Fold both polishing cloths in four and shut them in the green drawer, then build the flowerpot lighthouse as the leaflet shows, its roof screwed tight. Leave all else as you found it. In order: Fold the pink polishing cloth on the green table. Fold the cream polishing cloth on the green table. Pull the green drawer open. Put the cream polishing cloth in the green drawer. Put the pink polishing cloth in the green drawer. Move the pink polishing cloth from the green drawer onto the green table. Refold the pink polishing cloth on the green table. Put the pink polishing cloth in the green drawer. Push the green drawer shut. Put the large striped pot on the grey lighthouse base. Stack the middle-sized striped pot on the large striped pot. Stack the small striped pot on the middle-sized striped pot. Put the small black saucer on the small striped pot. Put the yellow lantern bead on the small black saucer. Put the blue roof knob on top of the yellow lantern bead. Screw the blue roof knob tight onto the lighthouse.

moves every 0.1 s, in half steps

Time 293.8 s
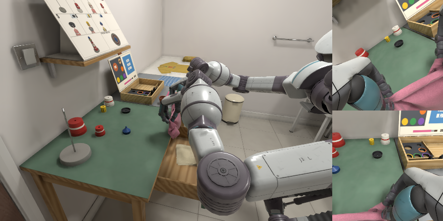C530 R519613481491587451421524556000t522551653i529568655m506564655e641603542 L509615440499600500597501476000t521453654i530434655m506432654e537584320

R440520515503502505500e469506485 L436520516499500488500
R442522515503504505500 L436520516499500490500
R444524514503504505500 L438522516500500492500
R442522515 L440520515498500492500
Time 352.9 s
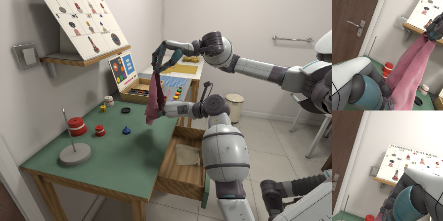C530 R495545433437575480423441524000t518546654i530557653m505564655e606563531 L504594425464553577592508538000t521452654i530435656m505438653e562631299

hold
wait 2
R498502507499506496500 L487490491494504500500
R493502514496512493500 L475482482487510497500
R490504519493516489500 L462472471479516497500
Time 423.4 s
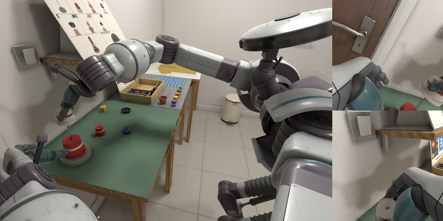C530 R409578392445582484473500596046t522523653i530588655m506590655e504535473 L407599359504550587600502494092t521498653i530386655m506386654e516563236

R500524500
R500548500e496522499
R500568500e494528500
R500574500e494534501
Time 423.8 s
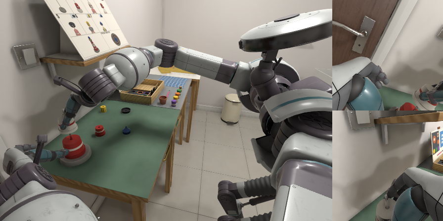C530 R409589392445582484473500596046t522523653i530588655m506590655e503540473 L406599359504550586600502494092t521498653i530386655m506386654e516563236

R500566500
R500550500
R502536500
R500520500
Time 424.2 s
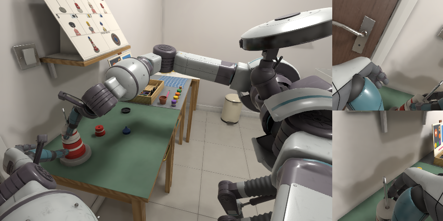C530 R409599392445582484473500596046t522523653i530588655m506590655e502546473 L406599359504550587600502494092t521498653i530386655m506386654e516563236

hold
R502502500t502521496i499486497m500492498
Rt501507499i499495499m500497499
Rt500499500i500501500m500501500
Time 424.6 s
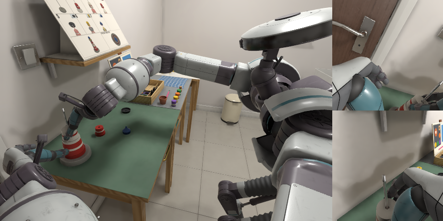C530 R409600392445582484473500596048t523522653i530589655m506591655e502547473 L407599359504550587600502494092t521498653i530386655m506386654e516563236

R500502500
Ri500501500m500501500
Rt499500500i500501500m500501500
Rt500498500i500503500m500503500
Rt499494500i500509500m500507500
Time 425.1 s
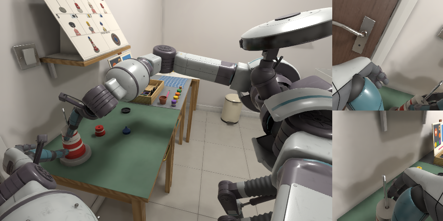C530 R409600392445582484473500596053t522520653i530592655m506594655e502547473 L407599359504550587600502494092t521498653i530386655m506386654e516563236

Rt499492500i500510500m500508500
Rt499496500i500507500
Rt499500500m500502500
Rt500502500
Ri499500500
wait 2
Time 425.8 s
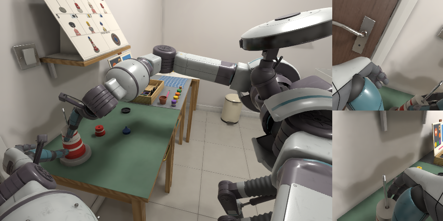C530 R409600392445582484473500596064t521516653i530600655m506600655e502547473 L407599359504550587600502494092t521498653i530386655m506386654e516563236

R522490507e505488511
R547480515502498500500t500501500i500499500m500499500e515480533
R562474524503492497500t500504500i500498500m500498500e523474550
R562476532507484494500t500501500i500499500m500499500
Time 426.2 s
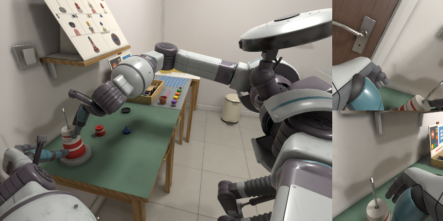C530 R418597394446582484470499596063t521517653i529600655m506599655e504544479 L406599359504550587600502494092t521498653i530386655m506386654e516563236

R552488534510474491500
R537496532512470491500
R527502532512468491500e533482558
R520506532514466490500e535482555
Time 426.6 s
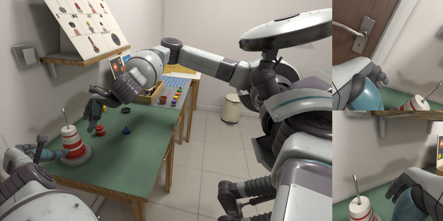C530 R427596401454587481451493587061t521517653i529599655m506599655e511540492 L406599359504550587600502494092t521498653i530386655m506386654e516563236

R517508533514466490500e534490553
R513512534512468489500e533494549
R507518535512468489500e533498547
R503518534512468491500e532500545
